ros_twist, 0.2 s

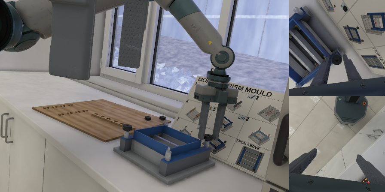R 496 -164 347, 0 0 -100, 0 100 0, 128. L 643 456 100, 0 0 -100, 91 42 0, 40. Base. Camera 575 -384 361, -19 96 -19, 97 21 13

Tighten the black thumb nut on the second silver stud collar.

right_twist: {linear: {x: 0.000, y: 0.000, z: 0.000}, angular: {x: 0.00, y: 0.00, z: 0.00}}
right_gripper: {position: 0.128}
left_twist: {linear: {x: 0.000, y: 0.002, z: -0.003}, angular: {x: 0.00, y: 0.00, z: 0.00}}
left_gripper: {position: 0.040}
cmd_vel: {linear: {x: 0.000, y: 0.000}, angular: {z: 0.00}}
